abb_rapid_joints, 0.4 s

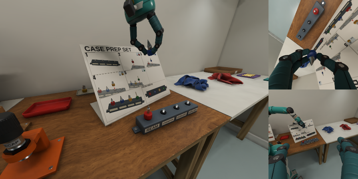R joints 33 60 52 138 -64 92 -72, 276 -248 431, 58 74 -35, 78 -62 -3, 126, tips 0 -75 146, 12 74 147, -12 74 147. L joints 111 85 -91 117 -84 65 161, 476 245 249, 39 -13 -91, -21 95 -23, 17, tips 0 17 145, 12 -17 146, -12 -18 146. Torso joints 485. Head 41 22. Camera 179 61 238, 70 60 -38, 65 -76 0
T_ROB_R: MoveAbsJ [33.3,60.4,51.8,138.1,-64.1,91.8,-71.8], vmax, fine, tool0;
T_ROB_R: g_MoveTo 126.1;
T_ROB_R: Set_thumb [0.0,-74.9,145.6];
T_ROB_R: Set_index [11.5,73.6,146.7];
T_ROB_R: Set_middle [-11.5,73.6,146.7];
T_ROB_L: MoveAbsJ [110.6,85.2,-90.6,117.1,-84.0,64.7,161.1], vmax, fine, tool0;
T_ROB_L: g_MoveTo 16.9;
T_ROB_L: Set_thumb [0.0,16.7,144.8];
T_ROB_L: Set_index [11.5,-16.7,145.8];
T_ROB_L: Set_middle [-11.5,-18.0,146.5];
Set_torso [485.0];
Set_head [40.6,22.4];

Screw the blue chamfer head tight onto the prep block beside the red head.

T_ROB_R: MoveAbsJ [33.4,60.4,51.8,138.1,-64.0,91.8,-71.7], vmax, fine, tool0;
T_ROB_L: MoveAbsJ [106.8,64.9,-93.5,107.3,-77.4,72.1,163.8], vmax, fine, tool0;
T_ROB_L: g_MoveTo 1.8;
T_ROB_L: Set_thumb [0.0,6.1,140.8];
T_ROB_L: Set_index [11.5,-10.6,143.6];
T_ROB_L: Set_middle [-11.5,-7.5,142.4];
